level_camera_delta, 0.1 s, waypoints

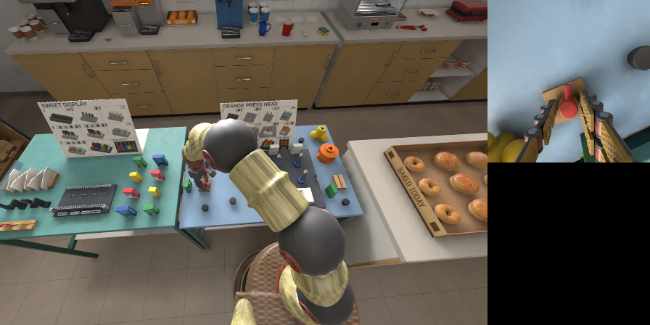R -207 892 436, -1 100 1, -39 0 -92, 35. Base. Camera 933, 0 84 53, 100 0 0

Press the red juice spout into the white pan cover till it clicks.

R500500500500500500483
